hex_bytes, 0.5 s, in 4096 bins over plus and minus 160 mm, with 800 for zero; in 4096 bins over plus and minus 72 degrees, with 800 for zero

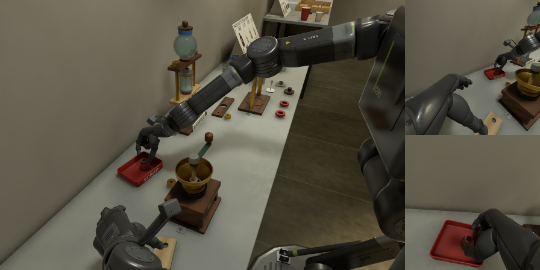R -188 592 697, -30 91 -30, -71 0 71, 26, tips 15 18 124, 15 75 125, 7 44 74, -10 40 66, -22 39 60. L -124 487 338, 20 83 53, 80 17 -57, 96, tips 15 12 123, 21 -106 124, 4 -106 125, -13 -107 122, -28 -104 102. Base. Camera 650, 1 58 81, 100 -2 0

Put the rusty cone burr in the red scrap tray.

7AB5DA422800800800B9D800800800800800800800800800800800800800800800800800800800800800000800800800800800800800800800800800800800800800800800800
